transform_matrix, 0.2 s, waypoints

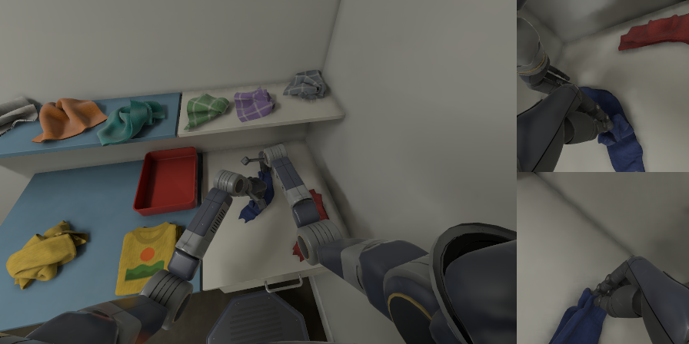R 650 -137 793, -3 0 -100, 100 0 -3, 0, tips 15 44 125, 22 53 127, 2 49 126, -12 47 121, -27 49 109. L 484 -75 820, -6 6 -100, -63 77 8, 0, tips 12 -49 123, 21 -47 124, 2 -52 127, -12 -47 122, -28 -49 109. Base. Head -10 52. Camera 113 -18 1490, 60 -10 -79, -17 -98 0
right matrix: 0.002 1.000 -0.027 0.650 1.000 -0.002 0.000 -0.137 0.000 -0.027 -1.000 0.793; gripper: 0.000; thumb: 0.015 0.044 0.125; index: 0.022 0.053 0.127; middle: 0.002 0.049 0.126; ring: -0.012 0.047 0.121; little: -0.027 0.049 0.109
left matrix: -0.774 -0.631 -0.055 0.484 -0.634 0.771 0.058 -0.075 0.006 0.080 -0.997 0.820; gripper: 0.000; thumb: 0.012 -0.049 0.123; index: 0.021 -0.047 0.124; middle: 0.002 -0.052 0.127; ring: -0.012 -0.047 0.122; little: -0.028 -0.049 0.109
base: 0.000 0.000 0.000
head: -0.174 0.906

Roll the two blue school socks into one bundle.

right matrix: 0.002 0.993 -0.117 0.651 1.000 -0.002 -0.001 -0.137 -0.001 -0.117 -0.993 0.790; thumb: 0.021 0.085 0.100; index: 0.018 0.027 0.114; middle: 0.006 0.036 0.119
left matrix: -0.757 -0.653 -0.035 0.495 -0.654 0.756 0.036 -0.087 0.003 0.050 -0.999 0.816; thumb: 0.021 -0.088 0.099; index: 0.018 -0.026 0.112; middle: 0.005 -0.037 0.119
